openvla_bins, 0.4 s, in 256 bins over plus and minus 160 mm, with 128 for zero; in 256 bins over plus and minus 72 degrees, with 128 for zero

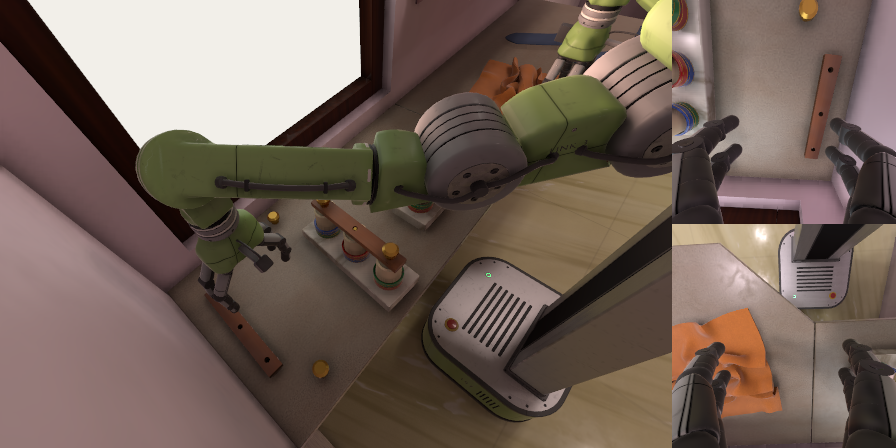R 504 -297 730, 9 58 81, -69 63 -37, 126, tips 18 -74 147, 18 74 147, -18 74 147, -18 -74 147. L -142 86 551, 10 57 81, -65 66 -38, 101, tips 18 59 146, 18 -58 146, -18 -58 146, -18 59 146. Base. Camera 603, -9 -58 -81

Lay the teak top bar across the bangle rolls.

127 128 128 128 128 128 255 128 128 128 128 128 128 128 128 128 128 128 128 113 171 151 128 131 133 205 128 128 128 128 128 128 128 128 128 128 128 128 128 128 128
